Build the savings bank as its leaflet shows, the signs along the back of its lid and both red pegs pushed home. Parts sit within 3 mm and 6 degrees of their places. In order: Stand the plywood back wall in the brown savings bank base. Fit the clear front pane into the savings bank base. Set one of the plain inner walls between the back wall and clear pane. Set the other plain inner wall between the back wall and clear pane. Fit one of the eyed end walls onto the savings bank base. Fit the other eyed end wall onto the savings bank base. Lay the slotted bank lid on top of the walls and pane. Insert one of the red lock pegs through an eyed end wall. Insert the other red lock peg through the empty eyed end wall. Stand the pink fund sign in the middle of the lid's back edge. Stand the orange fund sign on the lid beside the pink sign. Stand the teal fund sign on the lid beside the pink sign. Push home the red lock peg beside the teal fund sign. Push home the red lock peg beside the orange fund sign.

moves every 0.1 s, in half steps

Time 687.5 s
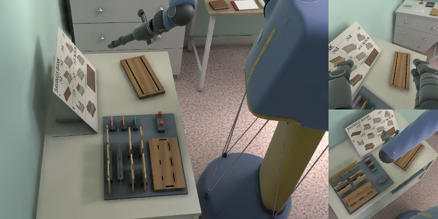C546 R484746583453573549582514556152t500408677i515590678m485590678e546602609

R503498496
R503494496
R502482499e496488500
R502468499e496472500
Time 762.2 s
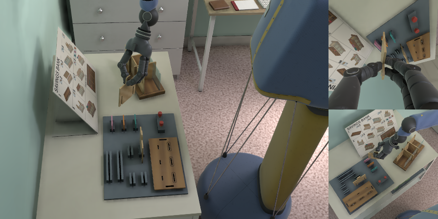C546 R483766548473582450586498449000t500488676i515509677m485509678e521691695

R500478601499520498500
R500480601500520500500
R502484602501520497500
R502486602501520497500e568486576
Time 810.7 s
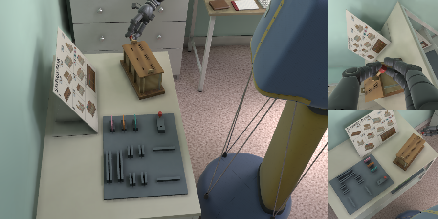C546 R477791656448544427511589545006t500484677i515510677m485517678e610694756

R507498484
R508496486
R507496484
R507498484
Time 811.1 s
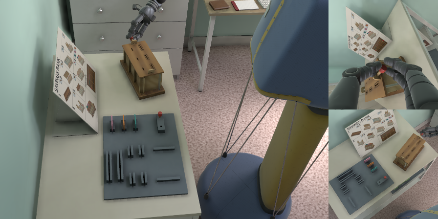C546 R479791653448544427511589545006t500484677i515510677m485517678e610694756

R508498482
R509496479
R510496481
R507496484
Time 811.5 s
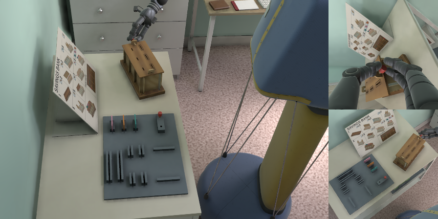C546 R480791649448544427511589545006t500484677i515510677m485517678e610695756

R505498488
R504498491
hold
hold
hold
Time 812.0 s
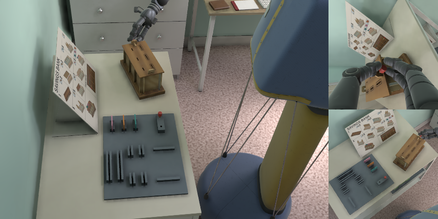C546 R480791648448544427511589545006t500484677i515510677m485517678e609695756

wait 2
Rt500502499m500496499
Rt500501500m500499500
Rt500498500i500502500m500502500
Rt500497500i500503500m500503500
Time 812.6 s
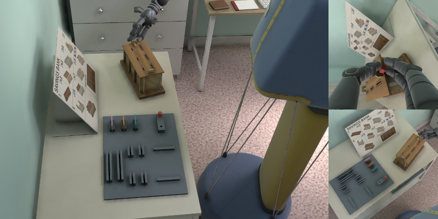C546 R480791648448544427511589545008t500484677i515510677m485518679e609695756

Rt500496500i500505500m500504500
Rt500494500i500508501m500506500
Ri500508501m500503500
Rm500501500
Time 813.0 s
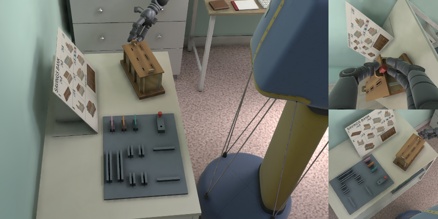C546 R480791648448544427511589545020t500478677i515518677m485523678e609695756

hold
hold
Ri500501500
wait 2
R506490515
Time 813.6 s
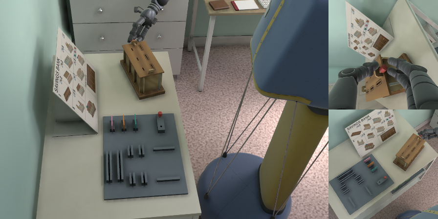C546 R481791648448544427511589545022t500477677i515521678m485522678e609695756

R510484531i500502500
R515480540
R516480537
R518472524498500501500
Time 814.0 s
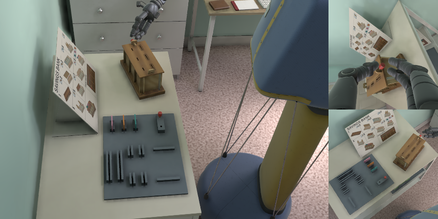C546 R483787657448544427511589545023t500477677i515523678m485522678e616692757

R519464505496502500500
R522458483491506496500
R526456465483510491500
R530454444475514484500e518494504
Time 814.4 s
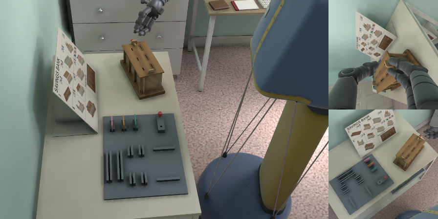C546 R488778652446539426518592536023t500477677i515523678m485522678e622690759

R534454430469518481500e510496501
R535456419465518478500
R535464411464518477500
R536472404464516477500
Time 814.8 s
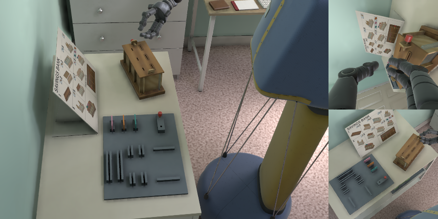C546 R495770635441530425537593508023t500477677i515523678m485522678e623691759

R534476401465514478500
R534484401465514478500
R534492398466514476500
R537502399466512473500e447542484
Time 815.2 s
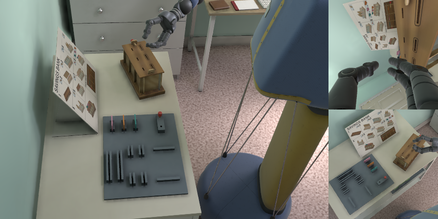C546 R502767613438521425552583480023t500477677i515523678m485522678e615699757

R535508400466512473500
R534514401465512471500
R535522402465514471500
R534530405466514469500e441582460
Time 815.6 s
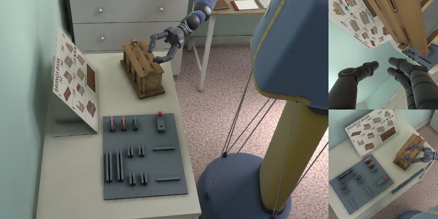C546 R509772592434516426565561455023t500477677i515523678m485522678e602713750

R533536408465514467500e444588453
R533542412465514467500e453594449
R534548417465514467500e461600444
R531554421465514467500e472604438
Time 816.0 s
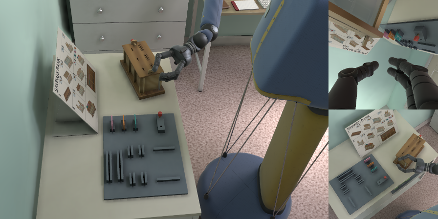C546 R515782574431513429571528436023t500477677i515523678m485522678e590733739

R531556425464516465500e482604435
R530558430464516465500
R528560436464516465500
R525560442464516465500
